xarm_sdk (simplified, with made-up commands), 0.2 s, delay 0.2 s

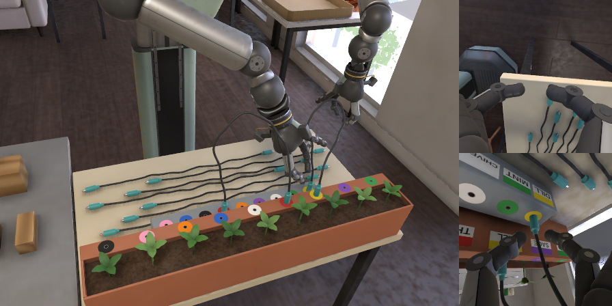R 632 172 109, 35 39 -85, -64 76 8, 23, tips 0 -21 145, 23 102 129, 0 20 147, -23 102 129. L 428 429 85, -1 0 -100, 100 0 -1, 25, tips 0 22 129, 23 -103 129, 0 -20 131, -23 -99 132. Base. Camera 1162 -278 711, -70 32 -64, 36 93 7
right.set_servo_cartesian([631.8, 171.5, 108.9, 174.5, 31.4, -142.6])
right.set_gripper_position(155)
right.move_thumb(0.0, -21.1, 144.7)
right.move_index(23.0, 102.1, 129.2)
right.move_middle(0.0, 19.6, 146.8)
right.move_ring(-23.0, 102.2, 129.1)
left.set_servo_cartesian([428.2, 429.1, 85.0, -179.5, -0.2, 89.9])
left.set_gripper_position(167)
left.move_thumb(0.0, 22.1, 129.0)
left.move_index(23.0, -102.6, 129.1)
left.move_middle(0.0, -20.3, 130.8)
left.move_ring(-23.0, -99.3, 132.1)
base.move(0.0, 0.0, 0.0)

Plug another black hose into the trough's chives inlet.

right.set_servo_cartesian([568.3, 156.1, 141.7, 174.5, 31.3, -142.5])
right.set_gripper_position(153)
right.move_thumb(0.0, -21.2, 144.6)
right.move_index(23.0, 101.6, 129.5)
right.move_middle(0.0, 19.2, 146.7)
right.move_ring(-23.0, 102.6, 128.7)
left.set_servo_cartesian([427.9, 429.0, 84.9, -179.5, -0.2, 89.8])
left.set_gripper_position(168)
left.move_thumb(0.0, 21.9, 129.0)
left.move_index(23.0, -103.4, 128.7)
left.move_middle(0.0, -20.3, 130.9)
left.move_ring(-23.0, -102.7, 128.8)
base.move(0.0, -0.1, 0.0)
